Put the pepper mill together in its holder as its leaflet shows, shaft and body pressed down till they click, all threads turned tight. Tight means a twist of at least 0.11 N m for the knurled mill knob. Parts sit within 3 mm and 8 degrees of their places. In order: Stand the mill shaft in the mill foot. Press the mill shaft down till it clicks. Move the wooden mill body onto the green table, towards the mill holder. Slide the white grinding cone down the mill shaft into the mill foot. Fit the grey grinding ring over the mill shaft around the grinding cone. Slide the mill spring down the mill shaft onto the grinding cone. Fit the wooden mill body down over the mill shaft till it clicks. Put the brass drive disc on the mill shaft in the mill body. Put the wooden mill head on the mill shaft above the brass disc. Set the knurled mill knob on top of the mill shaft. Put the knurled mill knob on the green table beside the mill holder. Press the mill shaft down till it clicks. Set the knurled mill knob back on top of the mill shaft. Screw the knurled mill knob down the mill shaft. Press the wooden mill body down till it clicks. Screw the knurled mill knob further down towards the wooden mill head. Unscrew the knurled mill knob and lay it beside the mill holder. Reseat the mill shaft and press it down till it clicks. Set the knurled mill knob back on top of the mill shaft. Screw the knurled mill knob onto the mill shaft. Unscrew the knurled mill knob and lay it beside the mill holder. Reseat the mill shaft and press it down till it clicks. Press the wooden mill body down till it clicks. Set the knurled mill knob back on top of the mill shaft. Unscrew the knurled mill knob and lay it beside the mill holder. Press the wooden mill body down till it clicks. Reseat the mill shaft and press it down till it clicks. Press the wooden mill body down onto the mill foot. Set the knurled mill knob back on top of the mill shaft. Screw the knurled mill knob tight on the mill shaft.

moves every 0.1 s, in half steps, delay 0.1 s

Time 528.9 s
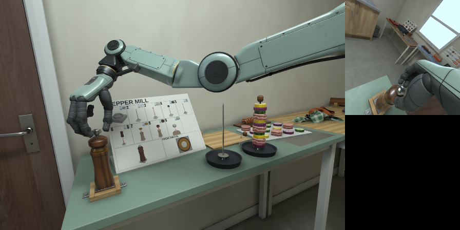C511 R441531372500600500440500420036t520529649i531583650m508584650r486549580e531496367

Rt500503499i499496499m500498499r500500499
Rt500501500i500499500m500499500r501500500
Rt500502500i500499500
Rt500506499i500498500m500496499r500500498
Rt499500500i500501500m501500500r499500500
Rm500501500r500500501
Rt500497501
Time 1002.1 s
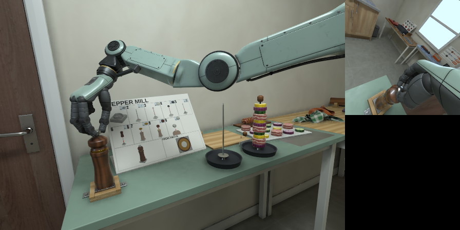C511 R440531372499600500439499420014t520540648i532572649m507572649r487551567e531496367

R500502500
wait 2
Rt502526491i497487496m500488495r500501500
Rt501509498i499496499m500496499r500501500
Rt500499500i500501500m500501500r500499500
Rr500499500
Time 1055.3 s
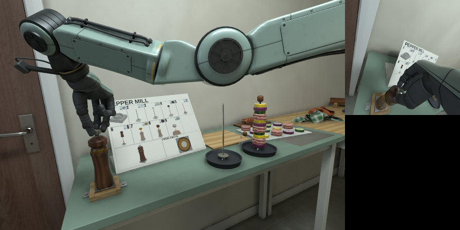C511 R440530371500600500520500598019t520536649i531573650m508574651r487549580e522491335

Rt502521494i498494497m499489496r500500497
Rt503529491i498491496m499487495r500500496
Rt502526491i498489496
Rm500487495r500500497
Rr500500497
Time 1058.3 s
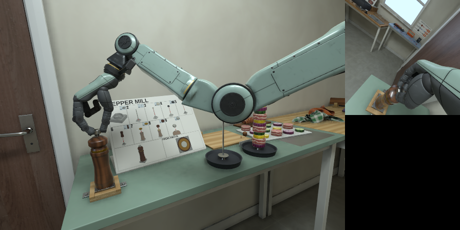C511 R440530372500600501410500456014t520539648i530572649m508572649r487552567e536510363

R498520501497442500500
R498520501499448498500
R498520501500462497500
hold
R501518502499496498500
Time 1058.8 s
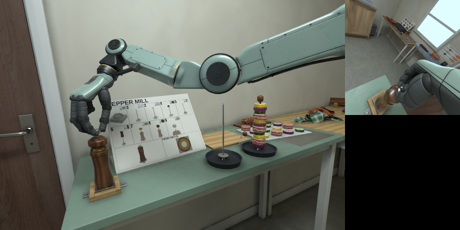C511 R440530372499600500438500421014t520539648i530572649m508572649r487552567e531496367

hold
R498520501
hold
hold
R498514501
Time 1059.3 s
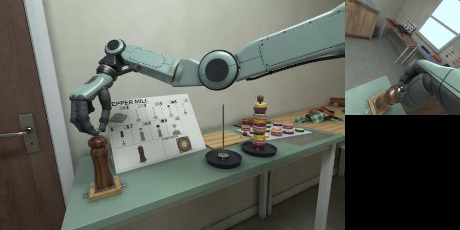C511 R440530372499600500440499420014t520539648i530572649m508572649r487552567e531495367

R498510501
R498506501
R501504502
R501504502
R500504500
hold
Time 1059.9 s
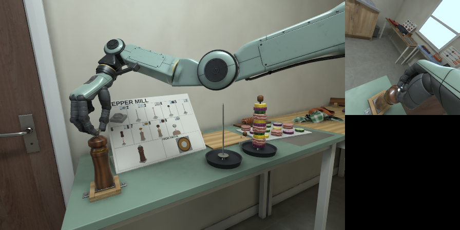C511 R440530372500600500440500420014t520539648i530572649m508572650r487552567e531495367

hold
Rt501518494i499492497m500491496
Rt500501500i500499500m500499500
Rt500499500i500501500m500501500
hold
Rt500500499i500501500m500501500
Ri500501500m500501500
Rt500496500i500505500m500505500r500500501
Rt499492500i500510500m500510500r500498505
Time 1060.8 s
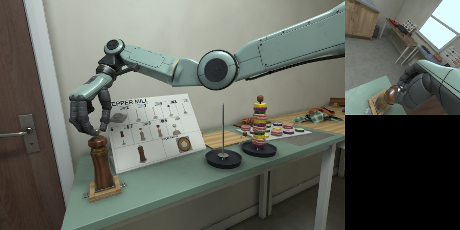C511 R440530372500600500440500420019t520536648i531575650m508574650r487552567e531495367

Rr500497508
Rt499496500i500504500m500504500r500497508
Rr500499507
Rt500501500
Rr500500503
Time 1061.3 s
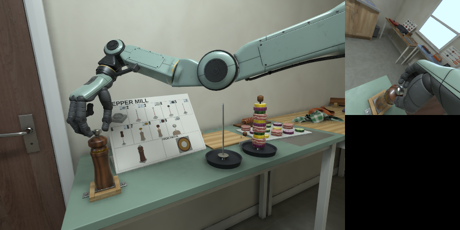C511 R440530372500600500440500420036t519529648i531583650m508583650r487548577e531495367

hold
R500500500500510500500
R500500500500528500500
R502500499500540500500
R502500499500550500500
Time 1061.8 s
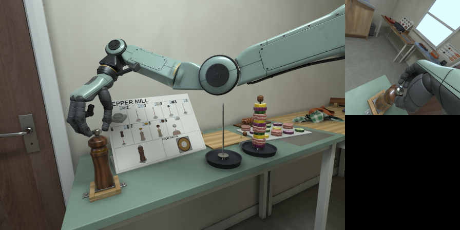C511 R440530372500600500429500430034t519530648i531583650m508583650r487548579e533503365

R502500499500558500500
R500500500500564500500
R502500499502570499500
R502500499502576499500
R500500497502578499500
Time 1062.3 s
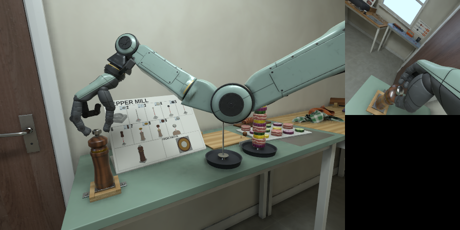C511 R441530372500600499403500476034t519530648i531583650m508583650r487548579e538517359

R499500498502582499500
R499500498502584499500
R500500497502584499500
R500498497503586497500
R499498498503584497500
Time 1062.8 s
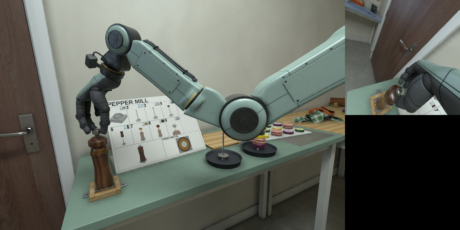C511 R441530372500600498420501560034t519530648i531583650m508583650r487548579e537521344

R499498498503582497500
R499500498503576497500
R499498498503568497500
R500498497502562499500
R502498499502556499500
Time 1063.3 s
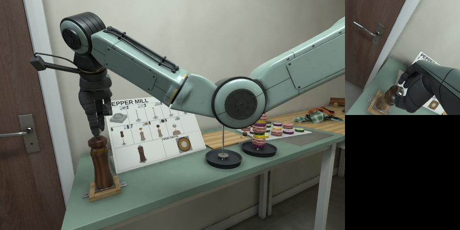C511 R440530372500600499475501597034t519530648i531583650m508583650r487548579e530510337

R500500500502548499500
R497500500502542499500
R499498498500532500500
R502498499500514500500
hold
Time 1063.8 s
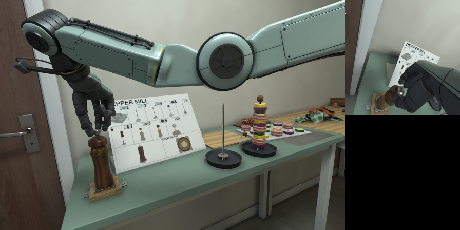C511 R440530371500600500519500598034t519530648i531583650m508583650r487548579e523492335

hold
hold
Ri500499500m501499500
Rt500503500i500496500m501495500
hold
Rt500503500i500496500m500495500
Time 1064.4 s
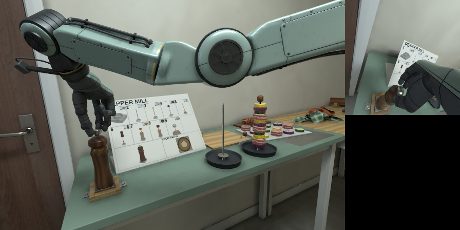C511 R440530371500600500520500598029t520532648i531580650m509579650r487548579e522492335

Rt500503500i500496500m500495500
Ri500496500m500495500
Rt500503500i500496500m500495500
Rt500503500i500496500m500495500
Rt500503500i500496500m500499500
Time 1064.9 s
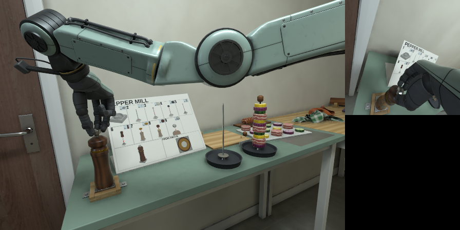C511 R440530371500600500520500598020t520535648i531575650m509573650r487548579e522492335

Rt500498500i500495500
Rt500504499i500498499m499496498
Rt501517495i499493497m499490496r500500497
Rt502523494i498492497m499489496r500500496
Rt502523493i498491497m499490496
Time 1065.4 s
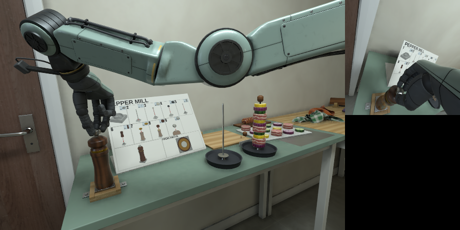C511 R440530371500600500520500598016t520537648i531572649m508571650r487548577e522492335

Rt502523492i498490496m499489495r500500497
Rt502522493i498488496r500500497
Rm500488495r500500497
Rr500501497
R500504500m500489495r500501497
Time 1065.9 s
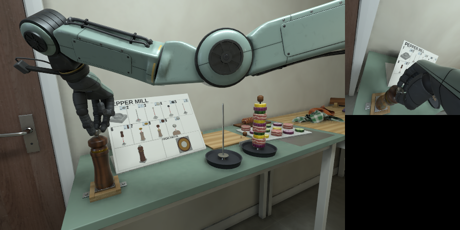C511 R440530371500600500520500598015t520538648i531572650m508570650r487549572e522492335

R500512500
R500516500t501524492m500488495r500501497
R500520500t502527490i498486495m499487494
R498520501499486498500t502530488i497485494m499485493r500501498
R500520500499468498500t502532487i497484494r500502499
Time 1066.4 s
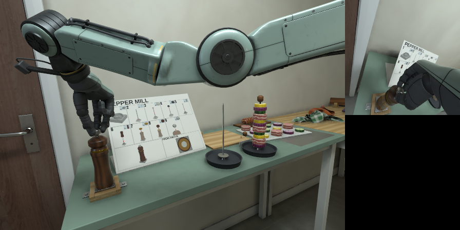C511 R440530371499600500518500598014t520538648i531572649m508570649r487550569e523492335

R501520502499458498500
R500520500500450497500t503532487m500485492
R500520500500444497500
R500518500499438498500
R500518500499432498500
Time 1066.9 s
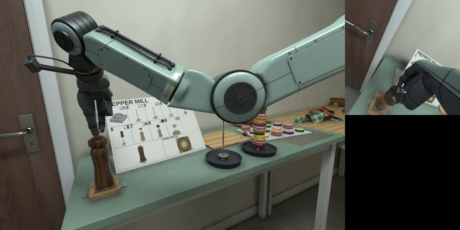C511 R440530371499600500467499594014t521538648i531572650m508571649r487552568e531513337

R501520502499424498500
R501520502499418498500
R500518503499416498500
R498518501499416498500
R498518501499414498500
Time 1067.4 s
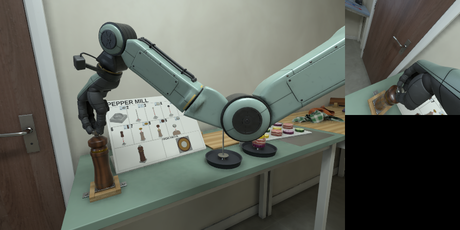C511 R440530372499600501411499545014t521539648i531572650m508571649r487552568e538523347

R501518502499414498500
R501518502497416497500
R498518501497418497500
R498518501497422500500
R500518503497426500500
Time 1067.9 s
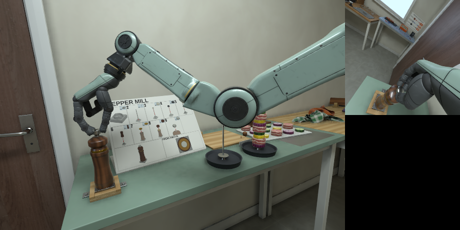C511 R440530372499600501405500468014t521539648i531572650m508571649r487552568e537516360

R500518503499430498500
R498518501499438498500
R498518501499446498500
R500518500499454498500
R501518502499472498500
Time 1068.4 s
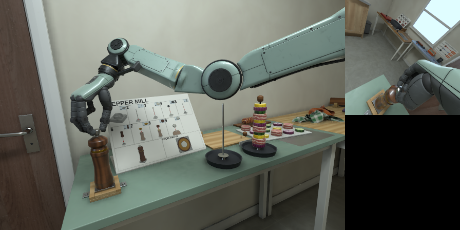C511 R440530372499600500436499423014t521539648i531572650m508571649r487552568e532497367

hold
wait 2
R500514500
R498508501
R498506501
R500502500
